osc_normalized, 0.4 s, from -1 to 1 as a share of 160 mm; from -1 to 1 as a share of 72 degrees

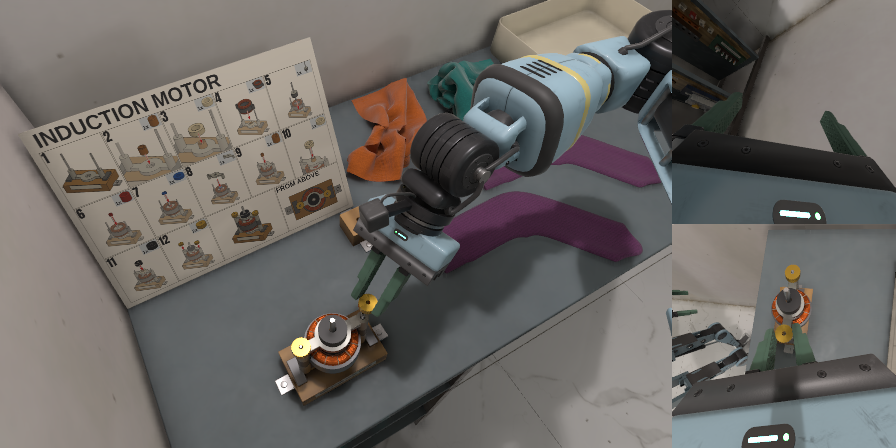R 402 -299 974, 32 49 -81, 84 -55 -1, 24. L 172 196 652, 63 -16 -76, 18 98 -6, 110. Base. Camera 411 -63 1507, 8 -54 -84, -99 -15 0

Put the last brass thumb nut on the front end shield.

[0.017, 0.032, -0.054, 0.000, 0.000, 0.000, 0.65, 0.000, 0.000, 0.000, 0.000, 0.000, 0.000, -1.00, 0.000, 0.000, 0.000]
